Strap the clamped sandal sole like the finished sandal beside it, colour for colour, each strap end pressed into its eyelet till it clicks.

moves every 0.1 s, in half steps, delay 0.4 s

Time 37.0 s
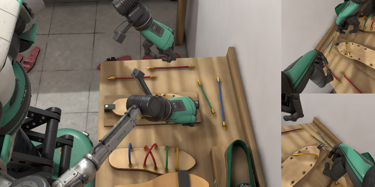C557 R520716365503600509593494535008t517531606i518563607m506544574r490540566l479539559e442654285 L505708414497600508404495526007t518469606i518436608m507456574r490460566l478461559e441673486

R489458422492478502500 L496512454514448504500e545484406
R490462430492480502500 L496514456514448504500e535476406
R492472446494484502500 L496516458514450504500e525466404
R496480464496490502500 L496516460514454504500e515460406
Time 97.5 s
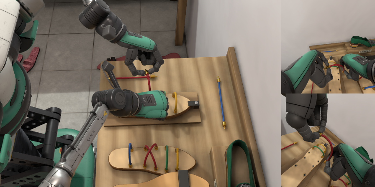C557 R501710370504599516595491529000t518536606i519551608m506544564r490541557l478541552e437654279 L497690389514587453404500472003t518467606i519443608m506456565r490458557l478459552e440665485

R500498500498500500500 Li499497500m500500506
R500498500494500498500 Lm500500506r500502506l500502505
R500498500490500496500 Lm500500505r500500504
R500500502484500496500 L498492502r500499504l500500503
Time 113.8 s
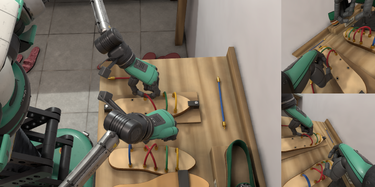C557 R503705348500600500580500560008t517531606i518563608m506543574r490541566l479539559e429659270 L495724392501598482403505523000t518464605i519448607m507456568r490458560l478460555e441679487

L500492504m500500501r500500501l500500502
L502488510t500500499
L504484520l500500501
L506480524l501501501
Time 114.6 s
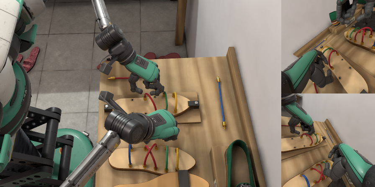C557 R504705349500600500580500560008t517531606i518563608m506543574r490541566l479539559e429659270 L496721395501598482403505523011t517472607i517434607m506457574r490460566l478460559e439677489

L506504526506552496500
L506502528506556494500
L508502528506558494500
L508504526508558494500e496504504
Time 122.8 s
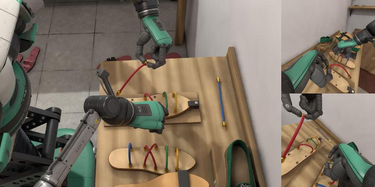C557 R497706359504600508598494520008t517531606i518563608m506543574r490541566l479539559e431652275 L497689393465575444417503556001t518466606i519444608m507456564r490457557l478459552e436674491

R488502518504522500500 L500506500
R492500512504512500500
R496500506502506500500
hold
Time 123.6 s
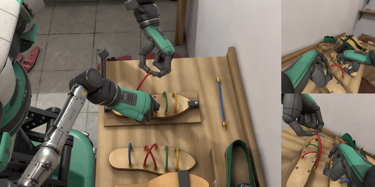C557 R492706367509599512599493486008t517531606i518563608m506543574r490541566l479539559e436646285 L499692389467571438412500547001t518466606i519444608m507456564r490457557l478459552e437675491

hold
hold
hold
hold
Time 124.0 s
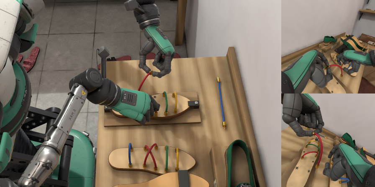C557 R492706367509599512599493486008t517531606i518563608m506543574r490541566l479539559e436646285 L499692389467571438412500547001t518466606i519444608m507456564r490457557l478459552e437675491

hold
hold
hold
hold
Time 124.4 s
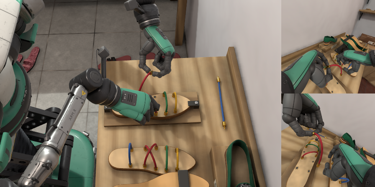C557 R492706367509599512599493487008t517531606i518563608m506543574r490541566l479539559e436646285 L499692389467571438412500547001t518466606i519444608m507456564r490457557l478459552e437675491

hold
R494498504502506502500
R488498508506514502500
R480498512508522504500
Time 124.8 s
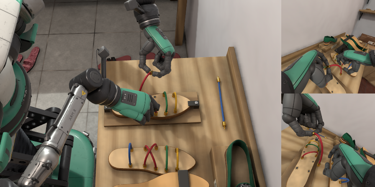C557 R492706367509599512599493487008t517531606i518563608m506543574r490541566l479539559e436646285 L499692389467571438412500547001t518466606i519444608m507456564r490457557l478459552e437675491

R476502516510526506500e508486524
R484506520508522504500e510484528
R494508520504512502500
R502510516502504502500
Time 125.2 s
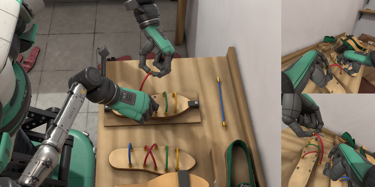C557 R491706368509599514598494480008t517531606i518563608m506543574r490541566l479539559e437645286 L499692389467571438412500547001t518466606i519444608m507456564r490457557l478459552e437675491

R504508512
hold
hold
hold
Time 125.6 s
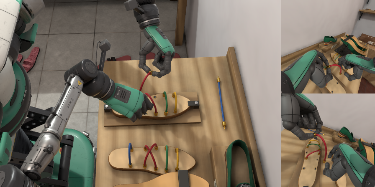C557 R488708373508598518595499468008t517531606i518563608m506543574r490541566l479539559e439643291 L499692389467571438412500547001t518466606i519444608m507456564r490457557l478459552e437675491

hold
R500500500
Rt500504500i501495500
hold
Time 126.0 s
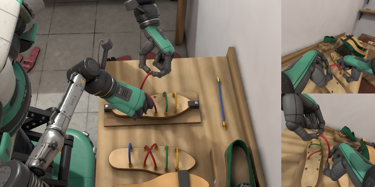C557 R489708373507598518595499468008t517531606i518563608m506543574r490541566l479539559e440643292 L499692389467571438412500547001t518466606i519444608m507456564r490457557l478459552e437675491

Ri500495500
Rt500502500i500495500
Rt500502500i500495500
Rt500502500i501495500
Rt500503500i501495500
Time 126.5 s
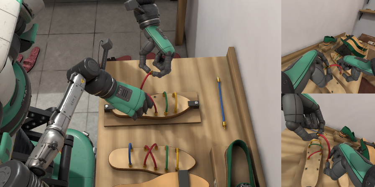C557 R489708374507598518595499468002t517534607i518559608m506543574r490541566l479539559e440643292 L499692389467571438412500547001t518466606i519444608m507456564r490457557l478459552e437675491

Rt500503500i501495499
Rt500503499i500495498
Rt500505499i500494498
Rt500503498i500497498
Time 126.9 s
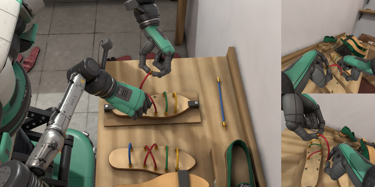C557 R489708374507598518595499468000t517536607i519554608m506543574r490541566l479539559e440643292 L499692389467571438412500547001t518466606i519444608m507456564r490457557l478459552e437675491

Rt501506496i502494496m500500498r500500498l500500498
Rt501509495i502491494m500500497r500500497
Rm500500497l501500497
Rm500500497r500500497
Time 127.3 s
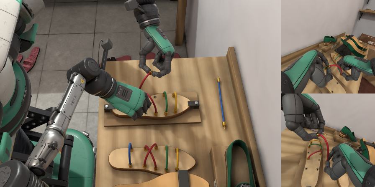C557 R489708374507598518595499468000t517537608i519552609m506543574r490541566l479539559e440643292 L499692389467571438412500547001t518466606i519444608m507456564r490457557l478459552e437675491

Rm500500497r500500497l501500498
Rm500500497r500500497l500500498
Rm500500497r500500497l500500498
Rm500500497l500500498
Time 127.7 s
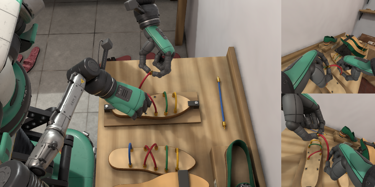C557 R489708374507598518595499468000t518537607i520552609m506543570r490540562l479539556e440643292 L499692389467571438412500547001t518466606i519444608m507456564r490457557l478459552e437675491

Rm500500497r500501497l500501498 Lt501498499i500503498
Rm500500497l500501498 Lt500499500i500501500
Rm500501498 Lt500501500i500499500
Rm500501498r499501499l500501499 Lt500501500i500499500
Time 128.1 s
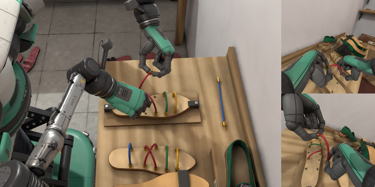C557 R489708374507598518595499468000t518537607i520552609m506543567r490540559l479539554e440643292 L499692389467571438412500547001t518466606i519444608m507456564r490457557l478459552e437675491

Rm500501499r499501499 Lt500502500i500498500
Rl500501499 Lt500504500i500494500m500501503r500500502l500501502
Rr500501499 Lt499502500i499494500m500500506l500501504
Lm500501507r500503504l500501503
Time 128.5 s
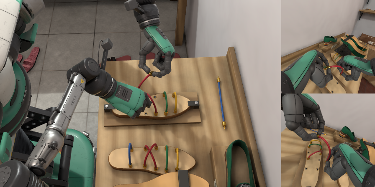C557 R489708374507598518595499468000t518537607i520552609m506544563r490541557l479541552e440643292 L499692389467571438412500547002t518467606i519444608m507456564r490457557l478459552e437675491

Rr500501499 Lm500500506r500501503
R500498500496500502500 Ll500500502
R500498500494500504500 Lm499500502r500500502
R500500502488498506500 L500494502r500500502
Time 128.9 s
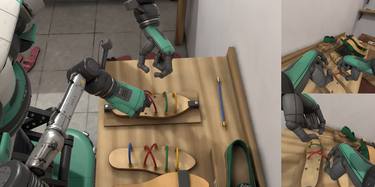C557 R489708374507598518595499468000t518537607i520552609m506545563r490542556l478542551e440643292 L499692389467571438412500547007t517469606i518437608m507457571r490459561l478460555e437675491

R502502502486492508500 L502486506m500500501r500500502l500500502
R506506504488482508500 L506476512502500500500r500500502
R508510504496472506500 L508474520506502498500r500500502l501500501
R510512504500466504500 L506486532514502492500l501500501
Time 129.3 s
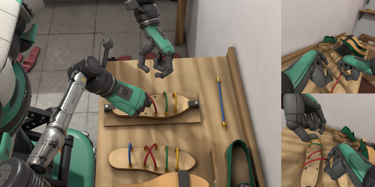C557 R489709373504599512595500469000t518537607i520552609m506545563r490543556l478542551e440643294 L499692389467571438412500547007t517469606i518437608m506457573r490459563l478460557e437675491

R510514504504464504500 L504504542524502484500r500501501
R512514506506462504500e496522470 L500524556536504476500r500501501l500501501
R512514506506462504500 L498536562546506472500
R512512504506462502500 L498544568550506470500
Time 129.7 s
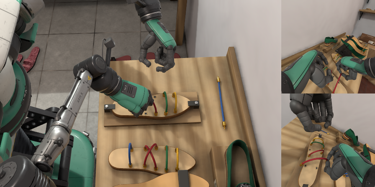C557 R490710374499600509599503485000t518537607i520552609m506545563r490543556l478542551e442645293 L501688393467574441412500548007t517469606i518437608m507457574r490459565l479460559e436673491

R510514504506464502500 L498546566550506470500
R510514504506470502500 L498546564548506472500
R510516506508476500500 L496542558544506474500e476492516
R508516504508486498500 L496532544534504480500
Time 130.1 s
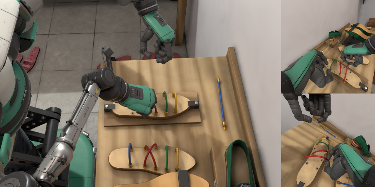C557 R493714375493599512599505515000t518537607i520552609m506545563r490543556l478542551e441650287 L501697408483594470414501551007t517469606i518437608m507457574r490460566l478461560e432671494

R508514502510494496500 L498520530522502486500
R506514502510498494500 L498508512
R506514502510500496500 L498504504504500498500
R504512502506500496500
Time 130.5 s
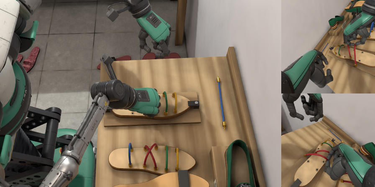C557 R495717376492598515596504529000t518537607i520552609m506545563r490543556l478542551e442655284 L501705420498600497416500554007t517469606i518437608m507457574r490460566l478461560e427670497

R504508500504500498500
R500504500502500498500
R500500500
hold
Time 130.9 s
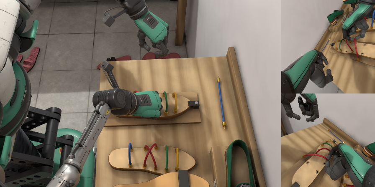C557 R496719377494598521596500529000t518537607i520552609m506545563r490543556l478542551e441658282 L501705421500600500416500554007t517469606i518437608m507457574r490460566l478461560e426670498

hold
hold
hold
hold
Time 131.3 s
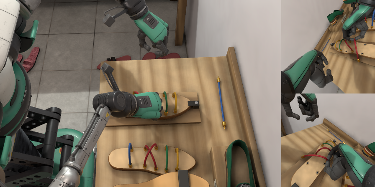C557 R496720377495598521596498529000t518537607i520552609m506545563r490543556l478542551e441659281 L501705421500600500416500554007t517469606i518437608m507457574r490460566l478461560e426670498

R500500502508502514500e500500500
R502500504514504524500
R502502502512504520500
hold
R500504500
R500504500 L500498500
R500508500
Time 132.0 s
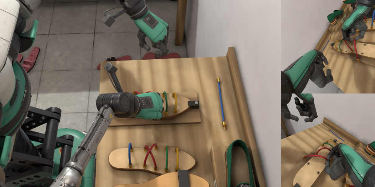C557 R496720377486595527596506528000t518537607i520552609m506545563r490543556l478542551e442660281 L501705421500600500416500554007t517469606i518437608m507457574r490460566l478461560e426670498

R500508500502500498500
R498506496512500492500
R496504492522500488500
R494502492520500490500
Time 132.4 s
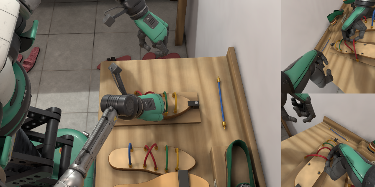C557 R496721377484595528596507528000t518537607i520552609m506545563r490543556l478542551e442660281 L501705421500600500416500554007t517469606i518437608m507457574r490460566l478461560e426670498

hold
hold
R500502502
hold
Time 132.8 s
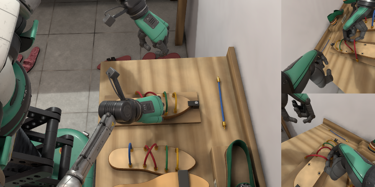C557 R496721377490592538596499528000t518537607i520552609m506545563r490543556l478542551e439664276 L501705421500600500416500554007t517469606i518437608m507457574r490460566l478461560e426670498

hold
hold
hold
R502502498
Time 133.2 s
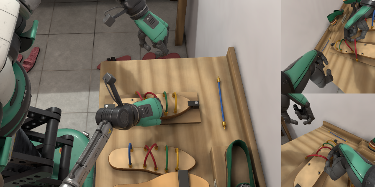C557 R495721377491592539596498528000t518537607i520552609m506545563r490543556l478542551e439664276 L501705421500600500416500554007t517469606i518437608m507457574r490460566l478461560e426670498

R506504496
R506506496
R502510498
R500514498
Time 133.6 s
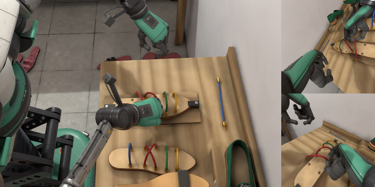C557 R495721377491592539596498528000t518537607i520552609m506545563r490543556l478542551e438664276 L501705421500600500416500554007t517469606i518437608m507457574r490460566l478461560e426670498

R500516498
R500518498
R500518498
R500522498
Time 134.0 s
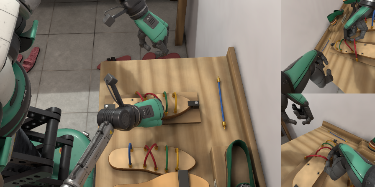C557 R496722376491592539596498528000t518537607i520552608m506545563r490543556l478542551e439665276 L501705421500600500416500554007t517469606i518437608m507457574r490460566l478461560e426670498

R500524500
R498526500t500506498i500493497e506502506
R498528500t500505499i500494498m500500502r500500502l500500501
R498528500m500500503r500499503l501499502
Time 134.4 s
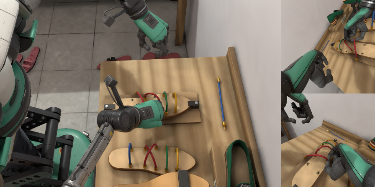C557 R496723376491592539596497528000t518537606i520552608m506545563r490543556l478542551e439666275 L501705421500600500416500554007t517469606i518437608m507457574r490460566l478461560e426670498

hold
Rt500507498i501494498
Ri501493497
Rt500508498m500500499r500501499
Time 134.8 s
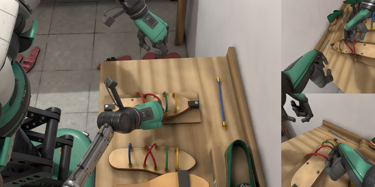C557 R496725376492591540596497528000t518537605i519552607m506545564r490542557l478541552e439666275 L501705421500600500416500554007t517469606i518437608m507457574r490460566l478461560e426670498

R500516498t500507498i501494498m500499500
R500506498t500502500i500501500m500499503r500500502l500500502
R500502498t500496501i499508501r500496504l500499506
R500500498t500494501i499511501m500500507r500498506
